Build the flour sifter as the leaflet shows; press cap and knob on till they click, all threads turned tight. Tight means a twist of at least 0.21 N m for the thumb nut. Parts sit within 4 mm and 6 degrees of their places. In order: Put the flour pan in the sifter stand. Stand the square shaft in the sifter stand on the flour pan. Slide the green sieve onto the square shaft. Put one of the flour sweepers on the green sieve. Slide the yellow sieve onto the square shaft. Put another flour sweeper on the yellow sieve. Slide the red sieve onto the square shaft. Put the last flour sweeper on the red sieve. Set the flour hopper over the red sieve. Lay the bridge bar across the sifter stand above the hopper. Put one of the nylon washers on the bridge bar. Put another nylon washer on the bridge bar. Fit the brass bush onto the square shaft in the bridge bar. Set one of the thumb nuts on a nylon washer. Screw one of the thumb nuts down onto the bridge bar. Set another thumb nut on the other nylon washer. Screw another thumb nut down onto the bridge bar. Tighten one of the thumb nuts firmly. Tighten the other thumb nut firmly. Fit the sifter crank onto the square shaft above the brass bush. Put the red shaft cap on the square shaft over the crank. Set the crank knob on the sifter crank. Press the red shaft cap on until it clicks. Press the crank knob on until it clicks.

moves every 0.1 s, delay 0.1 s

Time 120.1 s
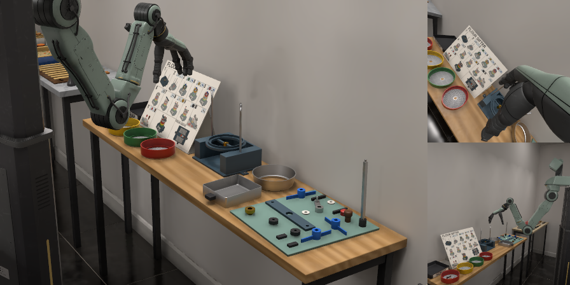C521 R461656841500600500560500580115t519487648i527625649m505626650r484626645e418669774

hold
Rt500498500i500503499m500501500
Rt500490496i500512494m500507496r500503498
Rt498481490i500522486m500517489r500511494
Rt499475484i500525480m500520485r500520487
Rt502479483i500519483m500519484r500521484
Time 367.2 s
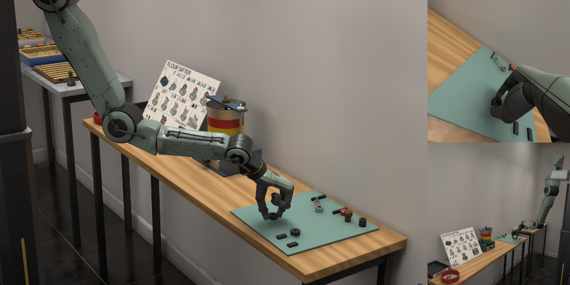C521 R544728723500600500592500539012t520534648i521576650m508553577r486550569e433661723

R491464545
R490462552500501501500r500502499
R489463554
R489463555501501500500
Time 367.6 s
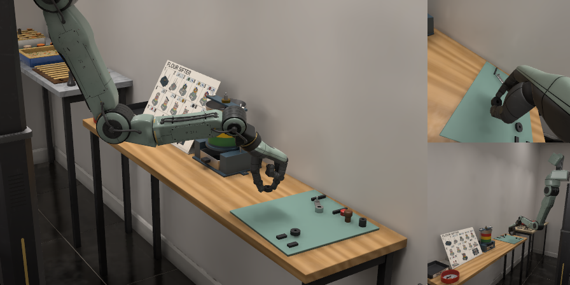C521 R539709746500600499593500538013t520534648i521576650m508554576r486552567e428663730

R489464556
R489465556501501501500
R489466556
R489467556
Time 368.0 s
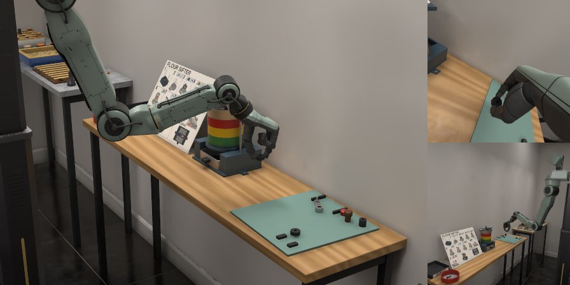C521 R535696768500600500593500536013t520534648i521576650m508554576r486552567e428662738

R489467557501501500500
R489467557
R488468558
R488469559500501501500
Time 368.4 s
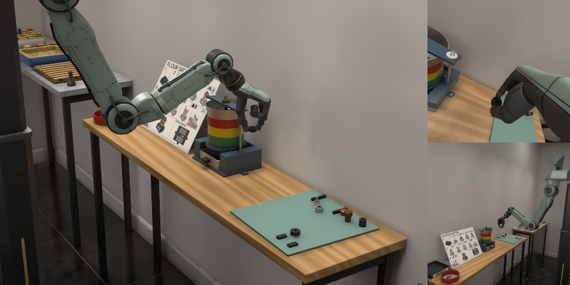C521 R530681793500600501594499535013t520534648i521576650m508554576r486552567e432659748

R488471559
R488474557501500500500
R490481550
R492489540
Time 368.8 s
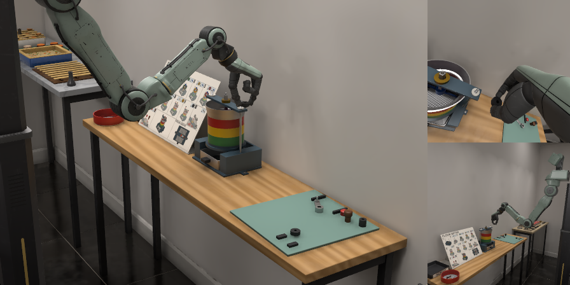C521 R525669819500600501594499534013t520534648i521576650m508554576r486552567e437654762

R495502524
R498511509
R500510501
hold
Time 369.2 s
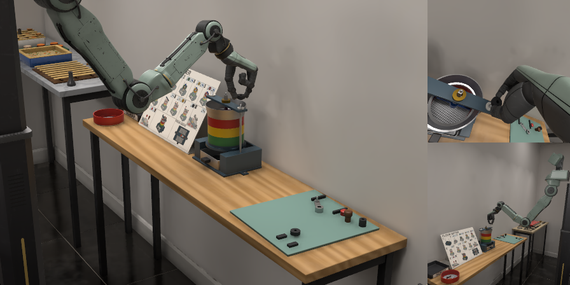C521 R523671828500600501594500534013t520534648i521576650m508554576r486552567e436653765

hold
R499500500
hold
R500500500
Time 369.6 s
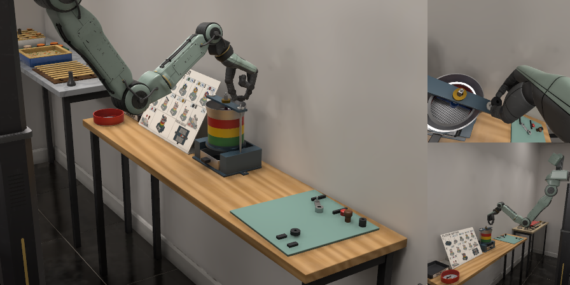C521 R523671828500600501594499534013t520534648i521576650m508554576r486552567e436653764

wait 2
R500501500500500499500
R500503500499500498500
R499505500499500497500
R500505500
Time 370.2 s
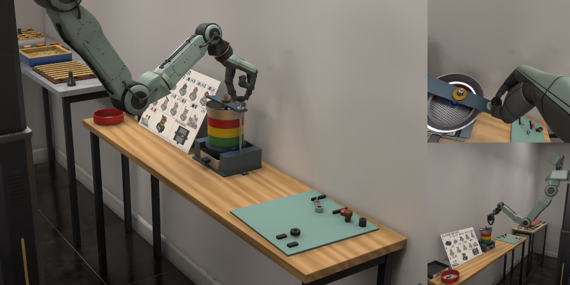C521 R523672828502600501594498534013t520534648i521576650m508554576r486552567e435654764

R500505500500502500500
R500505500500504500500
R500505501500507500500
R500505500500511500500
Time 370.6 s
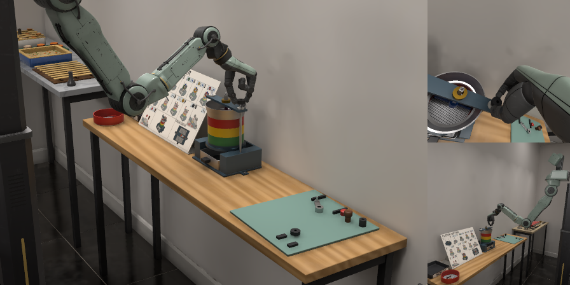C521 R523674828503600500595497530013t520534648i521576650m508554576r486552567e434654764

R500504500500513500500
R500504500500513500500
R500503500500509499500
hold
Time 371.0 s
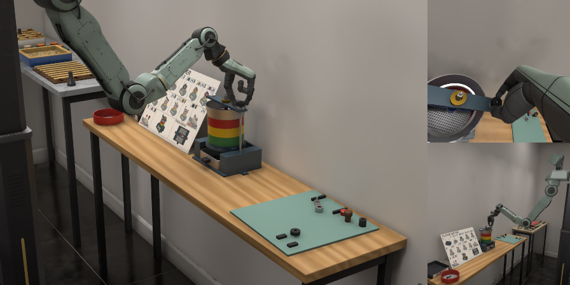C521 R523676828503600500599497512013t519534648i521576650m508554576r486552567e433653766

R500502500500501500500
hold
hold
Rt501505499i501495499
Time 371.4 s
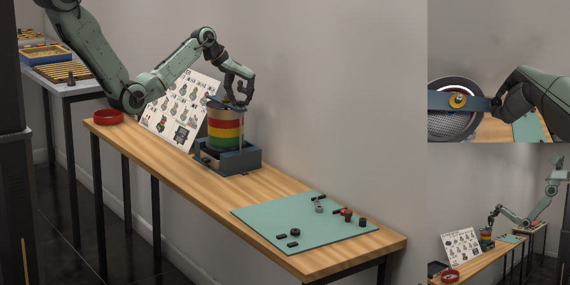C521 R523676828504600500599496510014t519533648i521577650m508554576r486552567e433653767

Rt501500500i500499500
Rt500499500i500501500
Rt500499500
Rt500499500i500501500
Rt500499500i500501500
Rt500495500i499506500m500500501r500500501
Rt501492500i499510499m500499506r500498505
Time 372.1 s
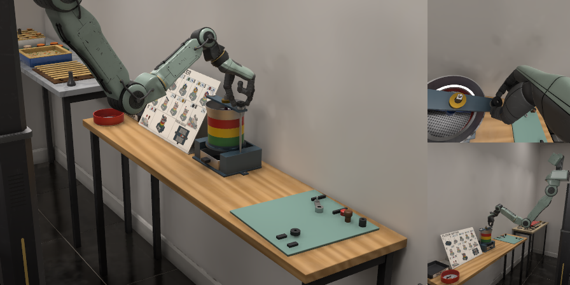C521 R523676828503600500599497510016t519531648i521578650m508554576r486552567e433653767

Ri499508500m500498509r500499506
Rt500497500m500498509r500499506
Rm500500507r500499506
Rm500500503r500498505
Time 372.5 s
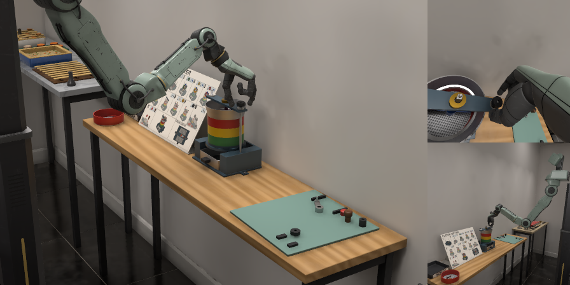C521 R523676828503600500599497510027t519524648i519588650m508552585r486551574e433653767

R496499499500498501500m500501503r500498504
R489497498500494503500r500499503
R487497495500494503500
R490499489500497502500
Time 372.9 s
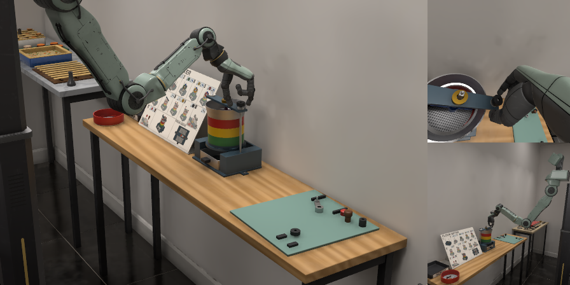C521 R520676827501600500599499516028t519524648i519589650m508552589r486548579e432655765

R490500486
R487500487i500492499
R484501492i501490499
R482501499i502488499
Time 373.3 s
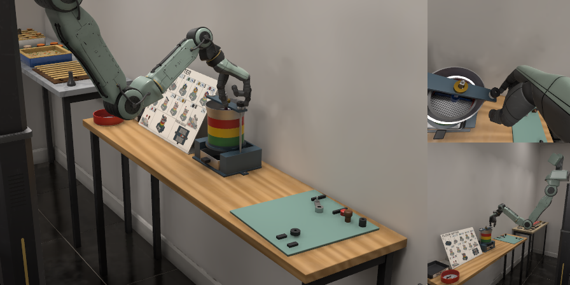C521 R516676822500600500599500517031t519524648i518595650m508553589r486549580e429657761

R483500507i502487499
R487500513
R493501516
R500501515i499502500
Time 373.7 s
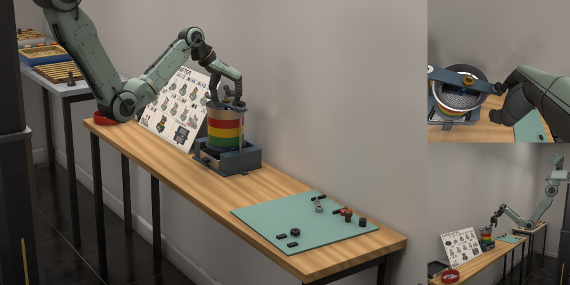C521 R510676825500600500599500517025t519524648i520583649m508553589r486549580e426658763

R505500513i499505500
R510500510
R513500506
R515500501i499505501
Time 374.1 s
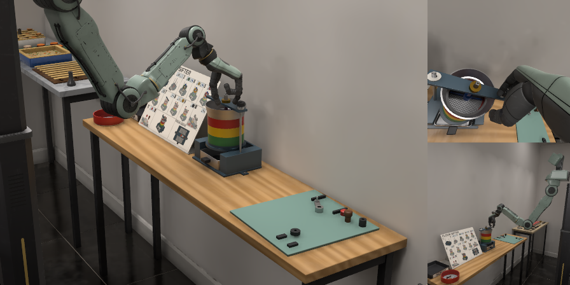C521 R513676830500600500599500517024t519525648i520583649m508553589r486549580e429655766

R516500495i499507501
R514500488i498508501
R509501482i498508501
R503501478i497506501
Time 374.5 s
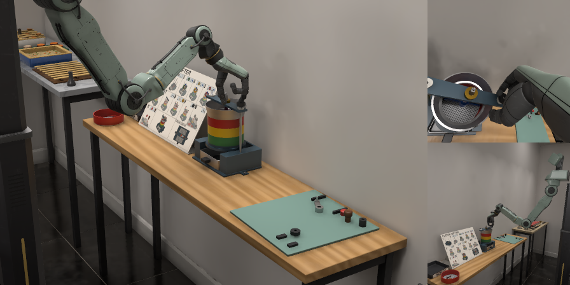C521 R518675830500600501598500518028t519525648i521590650m508553589r486549580e432655765

R495501479i498499500
R489500485i499495500
R485501493i500492500
R483501500i500490499
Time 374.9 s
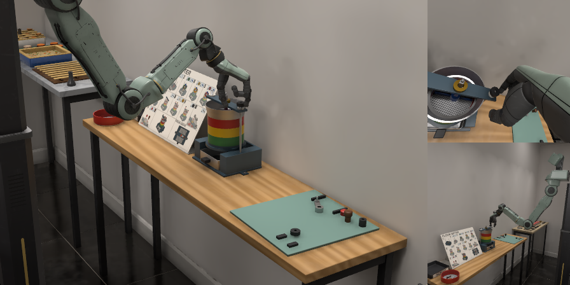C521 R516676822500600501599500517031t519524648i518596651m508553589r486549580e429657761

R484500507i501488499
R485500514i501487499
R490501519i501489499
R498502520
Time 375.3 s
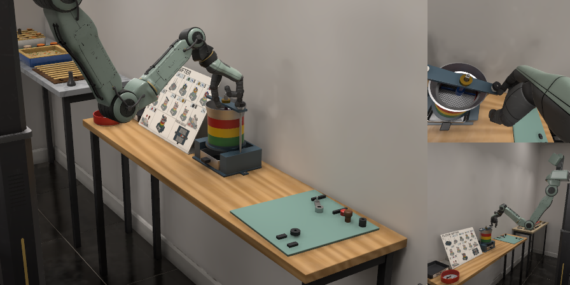C521 R510676824500600500599500516025t519524648i520584650m508553589r486549580e426658763

R505501515i500502500
R511500509i499504500
R514499503i499505500
R514499499
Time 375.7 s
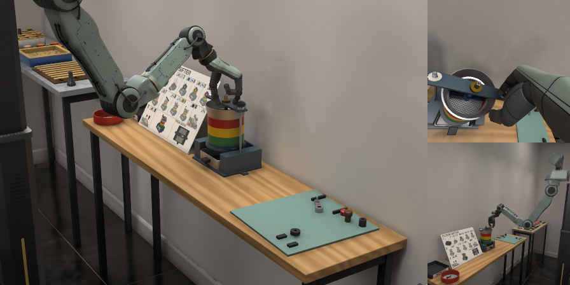C521 R513676831499600500599501517024t519525648i520583649m508553589r486549580e429655766

R515499495i499507501
R514500488i498508501
R510500482i498508501
R504501477i497507501
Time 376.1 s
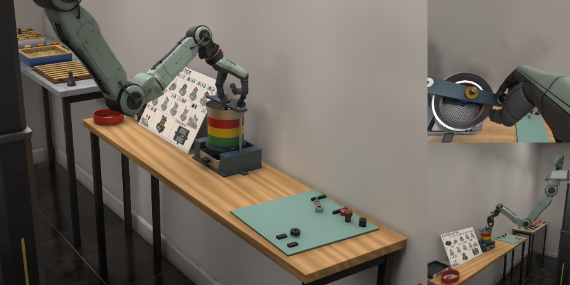C521 R518676830500600501598500518027t519525648i521589650m508553589r486549580e432655765

R495501478i497499500
R488500485i498495500
R484500494i500493499
R484501502i500493499
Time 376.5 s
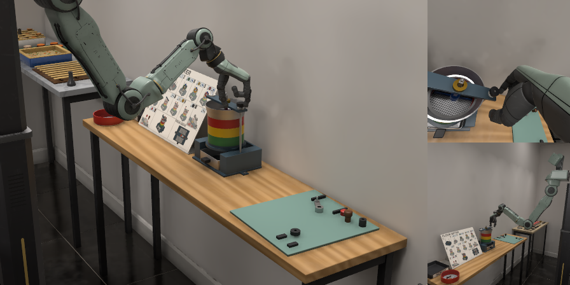C521 R516676821500600501599500517030t519524648i518595651m508553589r486549580e428657761

R485501508i500491499
R486500514i501489499
R489500520i501489499
R496501522
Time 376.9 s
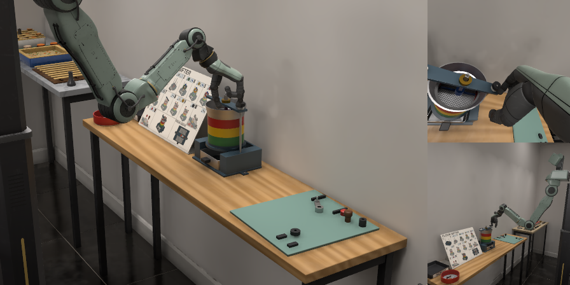C521 R510676824500600500599500516026t519524648i520585650m508553589r486549580e426658762

R505502516i499500500
R512500508i500503500
R515499503i500504500
R515499500
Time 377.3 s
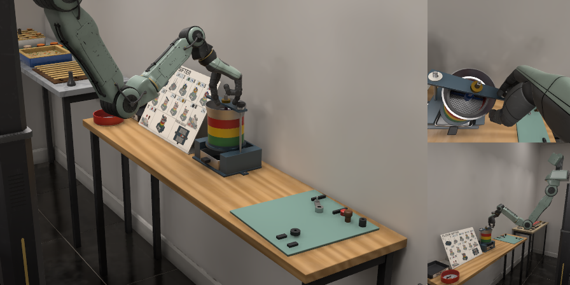C521 R513676830500600500599500517025t519524648i520583649m508553589r486549580e429655766

R515500494i498506501
R513500488i498507501
R509500482i497508501
R504501477i496507501
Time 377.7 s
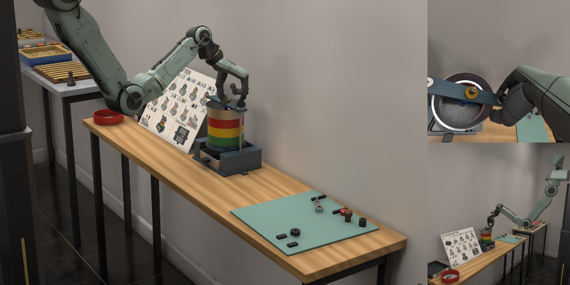C521 R518676830500600501598500519027t519525648i522588650m508553589r486549580e432655765

R496501478
R488500485i499495500
R484500495i500493499
R483501502i500493499
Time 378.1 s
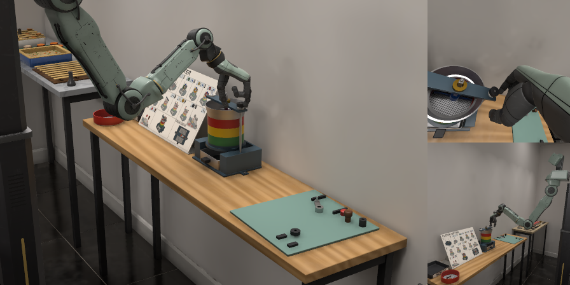C521 R516676821500600501599500517030t519524648i518594651m508553589r486549580e428657761

R484501508i500491499
R486500514i500490499
R491501519i500492499
R498501520
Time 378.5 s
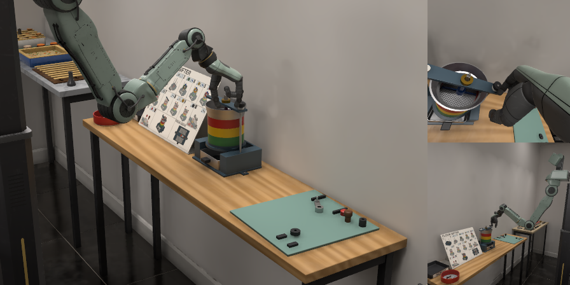C521 R510676824500600500599500516026t519524648i520585650m508553589r486549580e426658762

R505501515i500501500
R511500509i500503500
R515499503
R515499500
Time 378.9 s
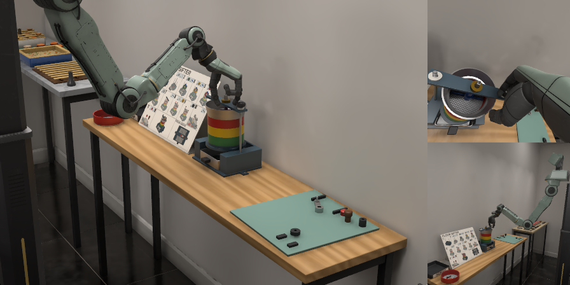C521 R513676831500600500599500517025t519524648i520584649m508553589r486549580e429655766

R515500495i498506501
R513500489i498507501
R510500485i497508501
R506501486i496507501
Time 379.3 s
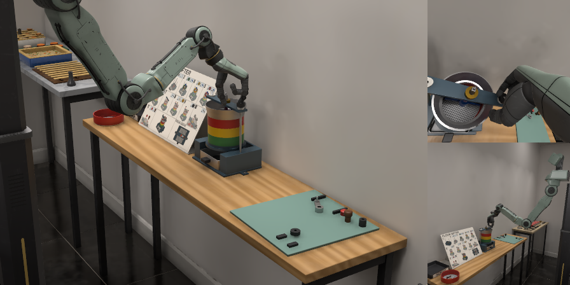C521 R518676830500600501598500518027t519525648i521588650m508553589r486549580e432654765

hold
Ri499497500
R498500501i499495500
Ri500493499
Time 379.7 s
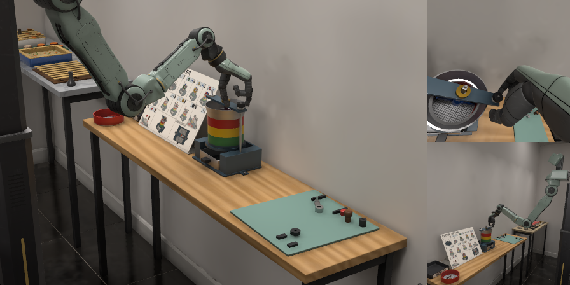C521 R519676827500600500598500517030t519524648i518594651m508553589r486549580e432655765

Ri500492499
R497500496i500491499
R495500490i500491499
R492500487i501490499
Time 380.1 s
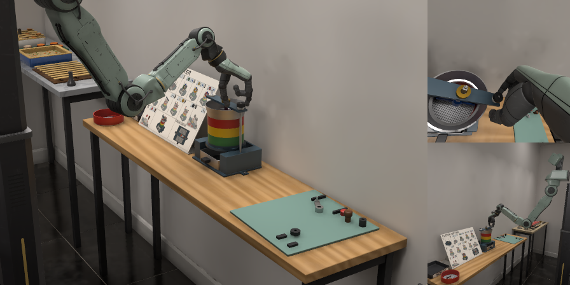C521 R519676826500600500599500517030t519524648i518594651m508553589r486549580e431655764

R488500487i501488498
R484500492i501486498
R481500500i501485498
R483500508i501487498
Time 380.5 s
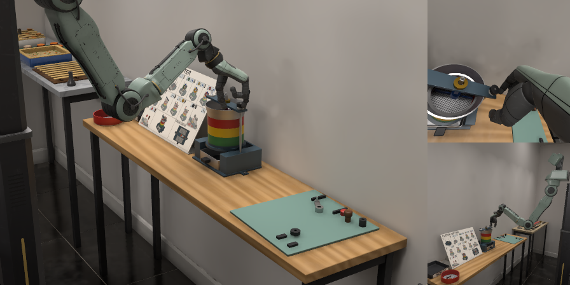C521 R515676821500600500599500516027t519524648i519587650m508553589r486549580e427658761

R487501512
R493501514i499502501
R499500514i499507502
R505499513i499508501
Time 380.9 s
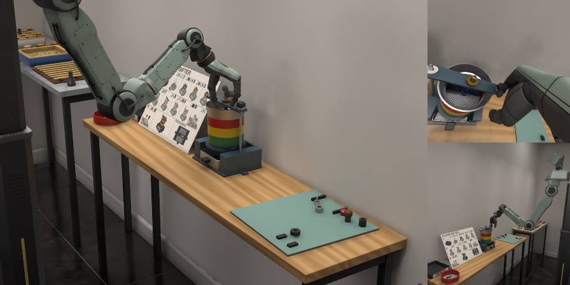C521 R510677827500600500599500517024t519524648i520581649m508553589r486549580e426657763

R509500511
R513500507
R516501501i499506501
R515500494i499505501
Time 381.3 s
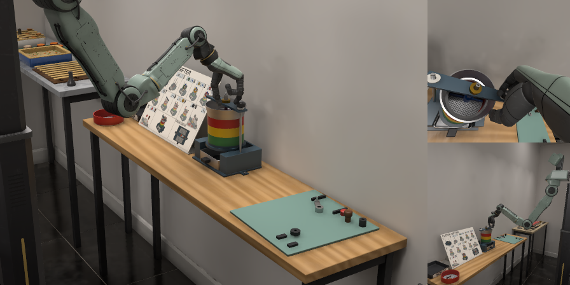C521 R514677831500600500598500517025t519525648i520584649m508553589r486549580e430655766

R512500487
R508500482i498506501
R503501478i497503500
R496501480
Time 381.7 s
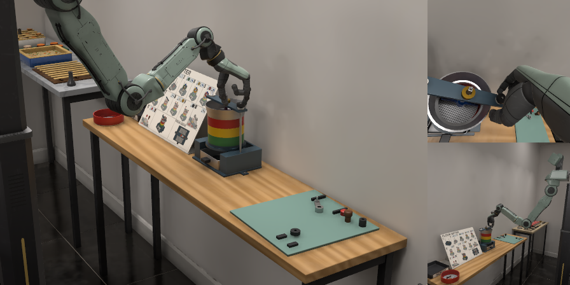C521 R519676827500600500598500518030t519525648i520595651m508553589r486549580e431655764

R489500486i499493499
R484500493i500492499
R482501500i500491499
R483501507i500490499
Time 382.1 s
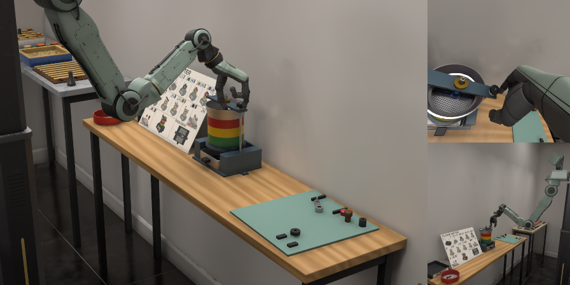C521 R515677821500600500599500516031t519524648i518595650m508553589r486549580e427658761

R485500514i501489499
R489500516i501490499
hold
Ri500502500
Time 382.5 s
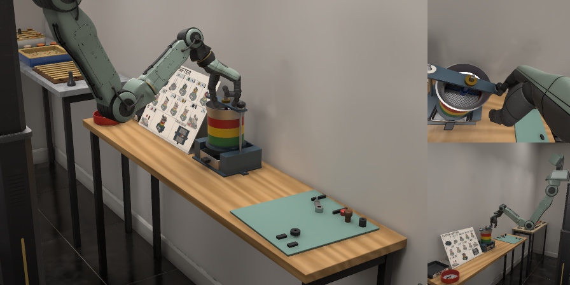C521 R510677826500600500599500517025t519524648i520583649m508553589r486549580e426658762

R501500497i499504501
Ri499504501
Ri500503500
hold
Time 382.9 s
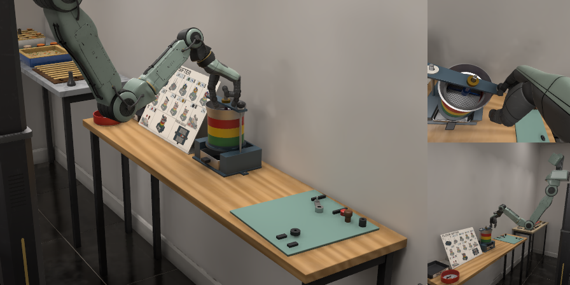C521 R510677825500600500599500517026t519525648i519586650m508553589r486549580e426658762

Ri500502500
R499499500
R494494498i499503501
R489488498
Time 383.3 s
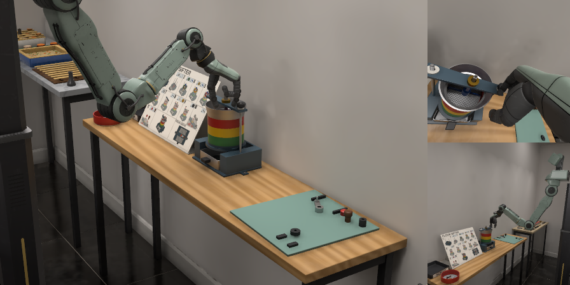C521 R509676825500600500599500517027t519525648i520588650m508553589r486549580e425658762

R491482499i500500499
R496479500i500499500
R500486500i500499500
hold
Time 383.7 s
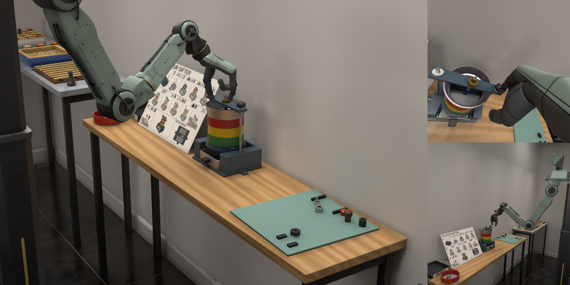C521 R506668825500600501599500517027t519525648i519588650m508553589r486549580e426657764

R501500499
hold
R500501498t500501501i500499500
R505506487500501500500t501502500i501496499r500500499
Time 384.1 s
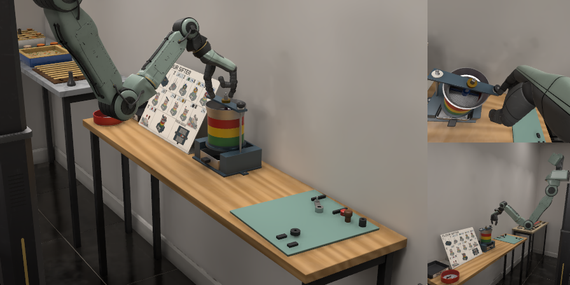C521 R506668825500600500599500517027t519524648i519588650m508553589r486549580e426657763

R512513474500502500500t501506500i501492499m500500497r500500497
R518520459500504500500t500501500i500499500m499500500r501500500
R522524449500507500500t500499500i499502500r500500501
R523526445500510500500
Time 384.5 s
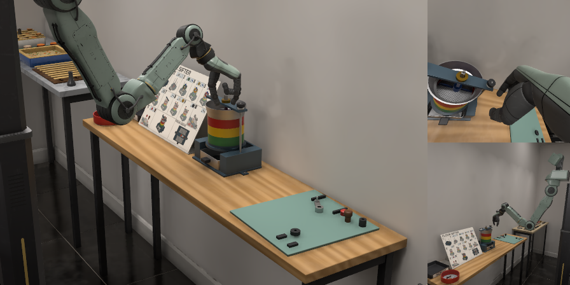C521 R512675811500600500599500512022t520528649i520584650m508552588r487548579e425661754

R524527444500512500500m500500501
R524527444499513499500
R525527444499514499500
R525528444499515500500
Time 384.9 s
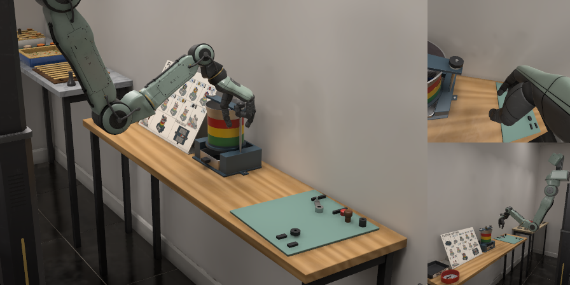C521 R523687786499600500600501494025t519526648i520586650m508552589r486549580e423663745

R525527444500515499500
R524527444500515499500
R524527443499515499500
R525527444499515499500
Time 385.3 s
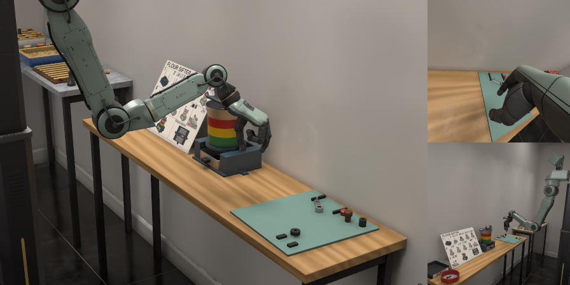C521 R533699761499600501596501472025t519526648i519586650m508552590r486549580e424663739

R525527444499515499500
R525527444499514499500
R525527444499513499500
R525526444499512499500
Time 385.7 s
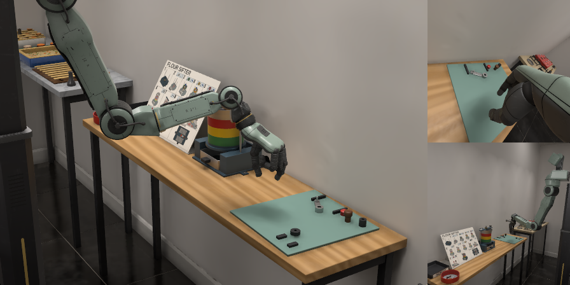C521 R544711736499600501588501452025t519526648i519586650m508552590r486549580e432661735

R525526444499510499500
R524525446499508499500
R522523451499505499500
R518518461
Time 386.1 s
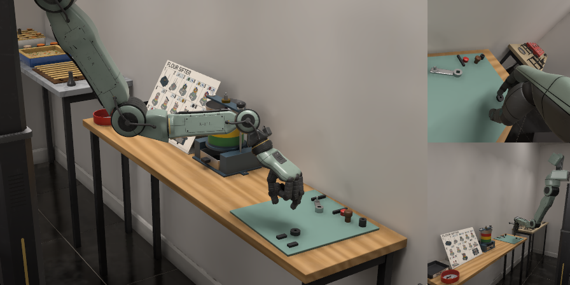C521 R554723712499600501580501441025t519526648i519586650m508552590r486549580e443656728

R512512473499501499500
R506505487
R503501497
hold
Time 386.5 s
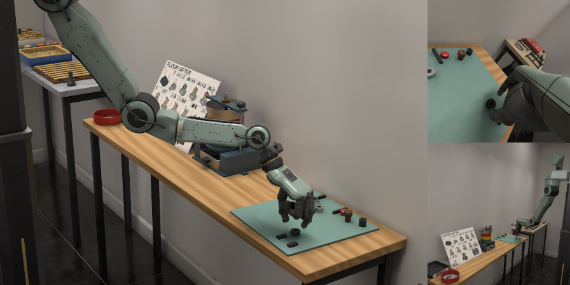C521 R558727702500600500580501439025t519526648i519586650m508552590r486549580e448653725

R500499501
hold
R500500500
hold
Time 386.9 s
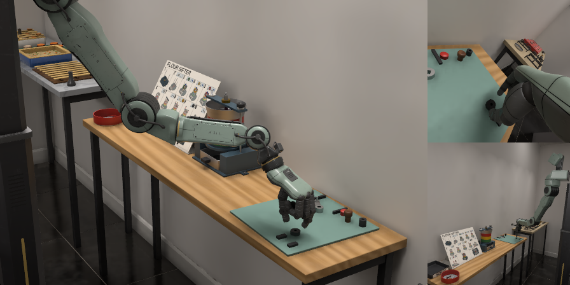C521 R558727702500600500580500439025t519526648i519586650m508552590r486549580e447653725

hold
R501509501
R501518501
R500518500
R500513500
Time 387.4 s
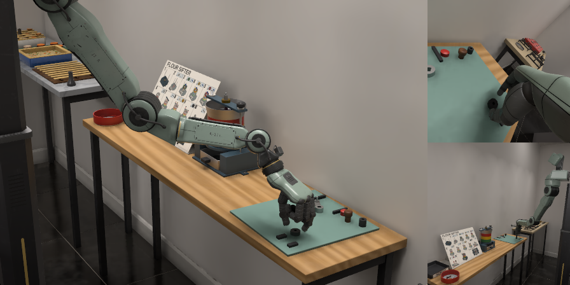C521 R558732703500600500580500440025t519526648i519586650m508552590r486549580e449652725

R500506500
hold
hold
hold
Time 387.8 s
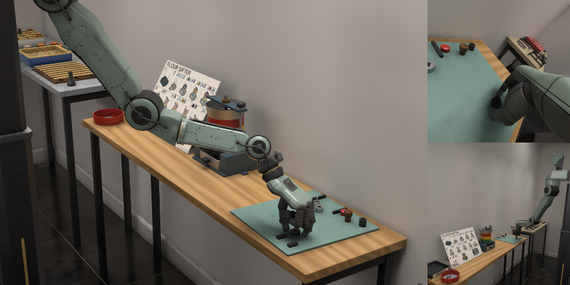C521 R559735703500600500580500440025t519526648i519586650m508552590r486549580e450651725

Rt500501500
Rt500505500i500496500
R500500500
Rt500504500
R500500500t500503500i501496500
Rt500503500
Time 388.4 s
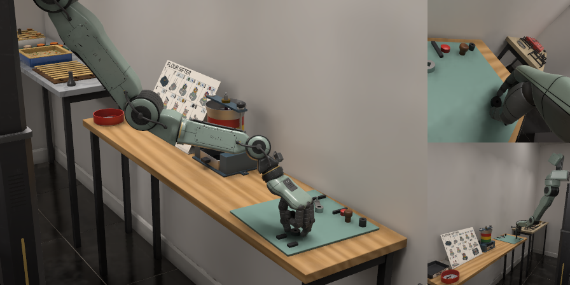C521 R559735703500600500580500440018t520531648i520583650m508552589r486549580e450651725

Rt500503500i501496500
Rt500503500i500497500
Rt500504500i500497500
Ri500496500
